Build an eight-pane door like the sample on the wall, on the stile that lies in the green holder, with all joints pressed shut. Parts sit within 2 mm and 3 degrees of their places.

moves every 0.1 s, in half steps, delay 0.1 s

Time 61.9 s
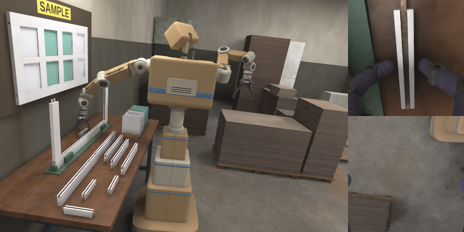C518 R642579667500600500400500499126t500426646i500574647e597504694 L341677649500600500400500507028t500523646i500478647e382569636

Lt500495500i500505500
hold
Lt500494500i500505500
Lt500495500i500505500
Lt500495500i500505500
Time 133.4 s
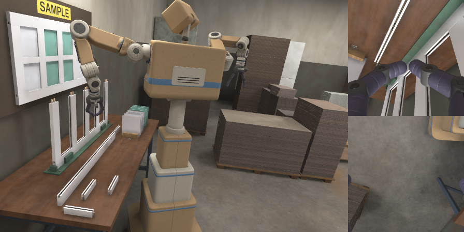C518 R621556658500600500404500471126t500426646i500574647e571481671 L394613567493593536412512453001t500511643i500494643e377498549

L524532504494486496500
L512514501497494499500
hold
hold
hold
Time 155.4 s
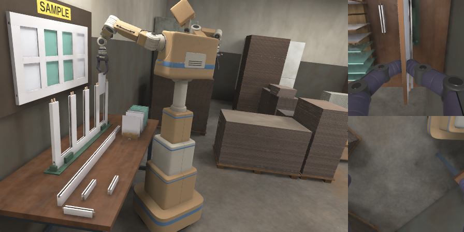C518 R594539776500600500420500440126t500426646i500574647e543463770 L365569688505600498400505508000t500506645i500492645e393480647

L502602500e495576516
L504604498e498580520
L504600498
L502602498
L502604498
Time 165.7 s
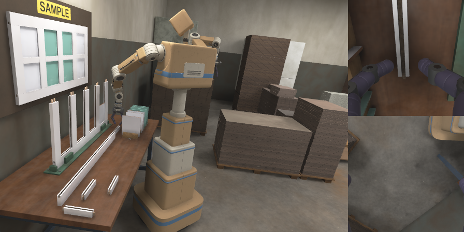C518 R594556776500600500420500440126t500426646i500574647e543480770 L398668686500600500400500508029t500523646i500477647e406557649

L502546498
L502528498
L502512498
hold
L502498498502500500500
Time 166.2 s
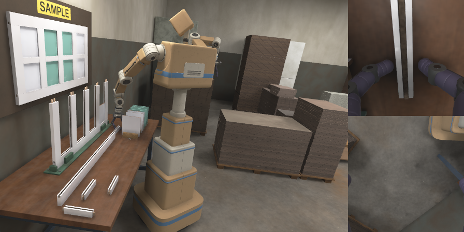C518 R594556776500600500420500440126t500426646i500574647e543480770 L399678686499600500400499508029t500523646i500477647e416564656

Lt500495500i500505500
hold
Lt500495500i500505500
Lt500495500i500506500
Lt500495500i500506500
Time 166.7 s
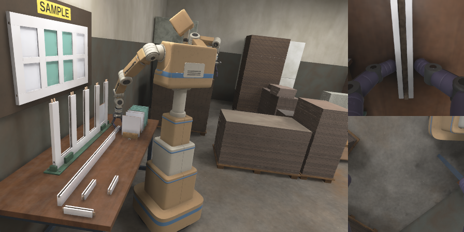C518 R594556776500600500420500440126t500426646i500574647e543480770 L399678686500600500400500508019t500517646i500482647e416564656

Lt500495500i500506500
Lt500494497i500510496
L502496498t500482491i500528485
Lt500471482i500542471
Lt500468480i500544468
hold
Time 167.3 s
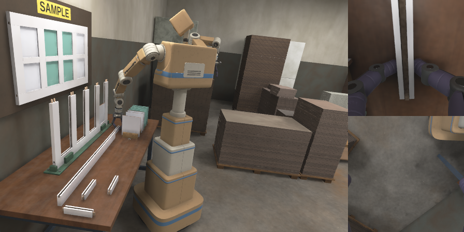C518 R594556776500600500420500440126t500426646i500574647e543480770 L399678686500600500400500508012t500514645i500486646e416564656

Lt500469482i500544469
Lt500470482
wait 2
L502482498
L502464498
L500440498
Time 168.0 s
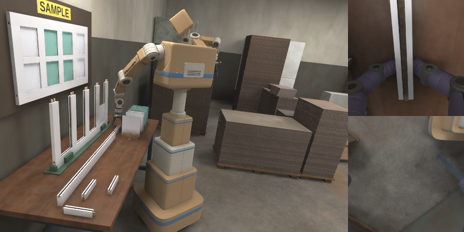C518 R594556776500600500420500440126t500426646i500574647e543480770 L399677686500600500400500508011t500513645i500486646e415564655

L500420496
L486408497
L474406498498500498500
L472398498498500496500
L474386498500500496500
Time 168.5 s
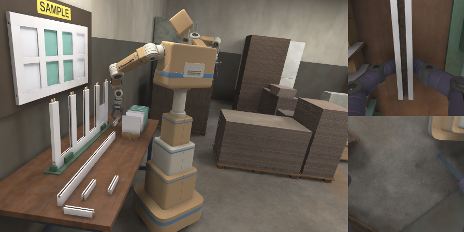C518 R594556776500600500420500440126t500426646i500574647e543480770 L396658686499600501400499508011t500513645i500486646e401552644

L475376492502500496500e461432469
L477366486e463424471
L480364478500500496500e469420467
R504498498 L481364472e473408466
L485370467e479402468
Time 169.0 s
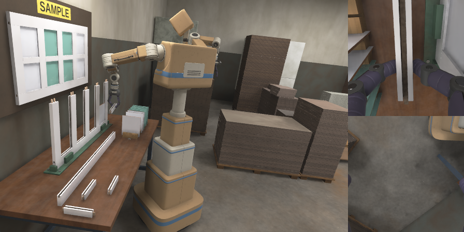C518 R594556776500600500420500440126t500426646i500574647e543480770 L389626684501600502400500508011t500513645i500486646e392534634

L487378465e486404473
L489394469e492416475
L492414473e498434478
L492416477e502438482
L490410477e507432485
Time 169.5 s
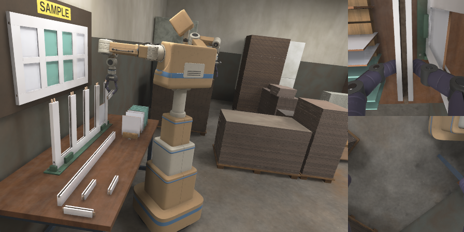C518 R594556776500600500420500440126t500426646i500574647e543480770 L386598676501600502400501508011t500513645i500486646e389512625

L484394477e511426483
L476378482e515418493
L470388501e517418515
L464414521498500498500e518428541
L461446540e516444563
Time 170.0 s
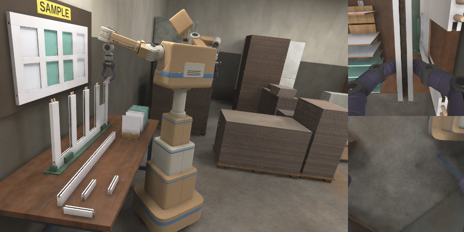C518 R594556776500600500420500440126t500426646i500574647e543480770 L380572672502600502400502508011t500513645i500486646e392494621

L462476550e513464573
L461500558e509486582
L459514556i500545468
L467530537
L477542516
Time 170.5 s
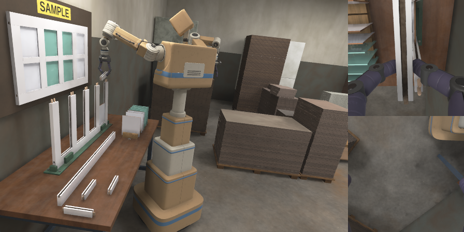C518 R594556776500600500420500440126t500426646i500574647e543480770 L369567685503600501400503508011t500513645i500486646e395486639

L490542501502500502500
L498532496
L502516496
hold
hold
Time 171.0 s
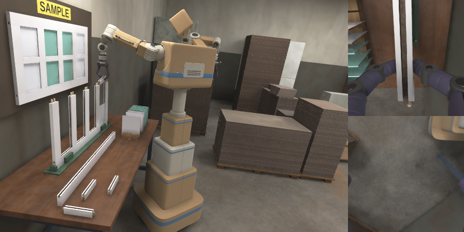C518 R594556776500600500420500440126t500426646i500574647e543480770 L366576687503600501400503508011t500513645i500486646e393491642

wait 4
L504498498
hold
hold
hold
L504484498
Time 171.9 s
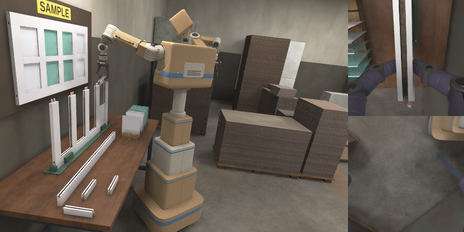C518 R594556776500600500420500440126t500426646i500574647e543480770 L366577687503600501400502508011t500513645i500486646e393492642

L504472498
L502460500498500500500
L502462500492500499500
L500478500482500500500
L500500500474500498500
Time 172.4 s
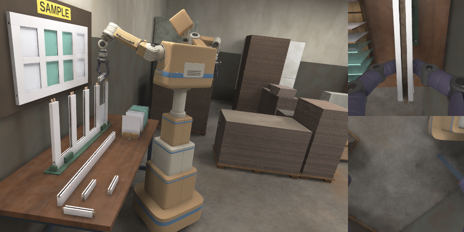C518 R594556776500600500420500440126t500426646i500574647e543480770 L366570687503600498400503508011t500513645i500486646e395488644

L500518504476500498500
L502526504482500500500
L502526498
L503520494
hold
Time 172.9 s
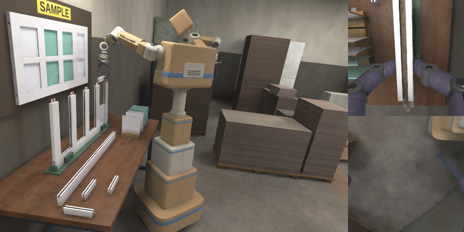C518 R594556776500600500420500440126t500426646i500574647e543480770 L365575688504598483400505507011t500513645i500486646e400493661

L504502496
hold
hold
L504506500498500500500
L504514500
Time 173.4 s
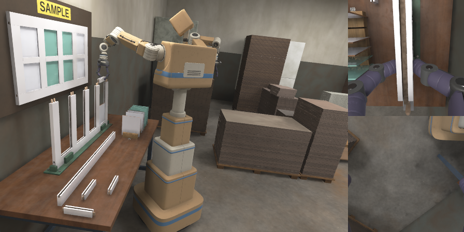C518 R594556776500600500420500440126t500426646i500574647e543480770 L365576688504598483400505507011t500513645i500486646e399493661

L504518498
L504514496
L503508494
L501504492498500500500
L501504494496500500500
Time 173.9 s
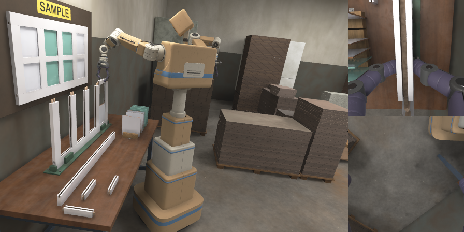C518 R594556776500600500420500440126t500426646i500574647e543480770 L365580688504598482400505507011t500513645i500486646e399496662

L504504498492500501500t500471483i500545467
L506504501
hold
L504500498
hold
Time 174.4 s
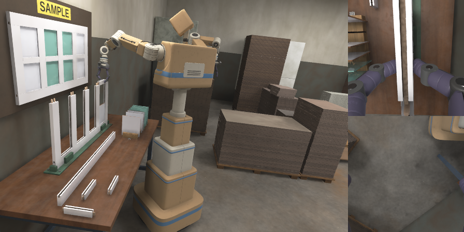C518 R594556776500600500420500440126t500426646i500574647e543480770 L365582688504597478400505507011t500513645i500486646e401498666

hold
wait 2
L504500498
L504502496
L506504495
L506504495
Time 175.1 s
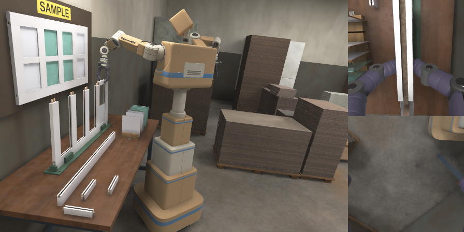C518 R594556776500600500420500440126t500426646i500574647e543480770 L365582688504597478400505507011t500513645i500486646e401499666

L504504496
hold
hold
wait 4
L506498495
hold
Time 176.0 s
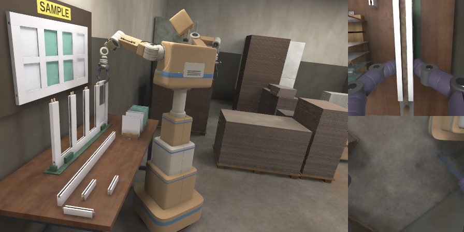C518 R594556776500600500420500440126t500426646i500574647e543480770 L365583688504597478400505507011t500513645i500486646e400499666

hold
hold
L504508496506500501500
L503524494512500501500
L501540492518500500500
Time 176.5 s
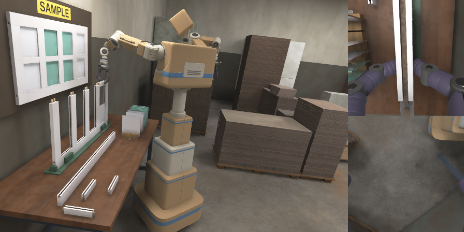C518 R594556776500600500420500440126t500426646i500574647e543480770 L365585688503598480400505507011t500513645i500486646e399499664

L501552492524500500500
L501568494524500500500
L502582496518500500500e476558458
L502590498510500501500e491572489
L502594498
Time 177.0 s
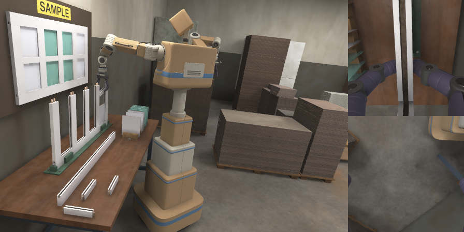C518 R594556776500600500420500440126t500426646i500574647e543480770 L365603687503600497400504508011t500513645i500486646e392506649

L502586500
L502570498
L504550496
L504534498
L502520500
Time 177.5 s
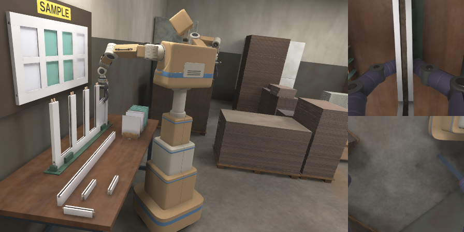C518 R594556776500600500420500440126t500426646i500574647e543480770 L365622687503600498400503508011t500513645i500486646e393521652

R502498498 L502514498
L502512498
L502510498
hold
L504500498
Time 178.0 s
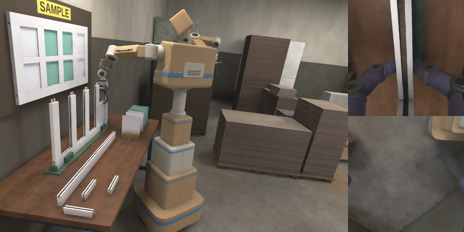C518 R594556776500600500420500440126t500426646i500574647e543480770 L365625687503600498400503508011t500513645i500486646e394524654

hold
hold
L502498498
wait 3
Lt500475487i500540473
Lt500489496i500519492
Lt500501500i500499500
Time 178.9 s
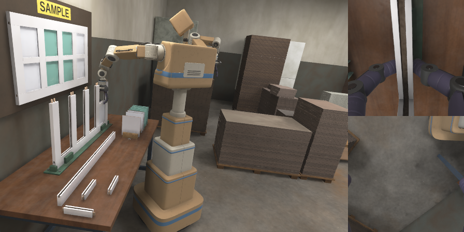C518 R594556776500600500420500440126t500426646i500574647e543480770 L365625687503600498400503508011t500513645i500486646e394524654

Lt500503500i500497500
Lt500504500i500496500
Lt500507500i500494500
hold
hold
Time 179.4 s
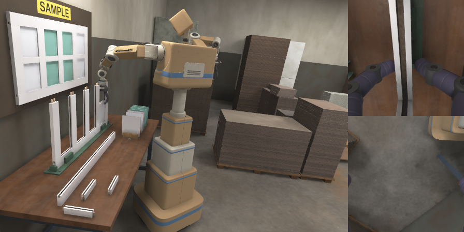C518 R594556776500600500420500440126t500426646i500574647e543480770 L365626687503600498400503508023t500520645i500480647e394525654

L504494498i500499500
L504486498
L504474498
L502448496t500500501
L504424496
